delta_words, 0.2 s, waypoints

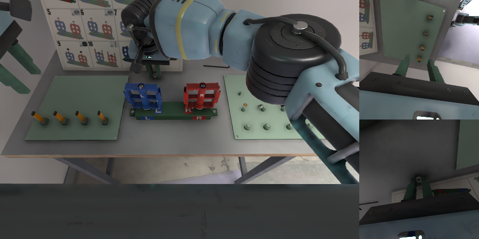R -83 425 424, 0 99 15, -100 -1 6, 15. L -323 273 258, -1 100 0, 0 0 -100, 45. Base. Head 0 60. Camera 439, 0 87 50, 100 0 0

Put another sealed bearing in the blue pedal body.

R right 11 up 1 near 12 tipnear 5 cw 6 tipleft 1 close 15 L right 0 B499500500 E500500
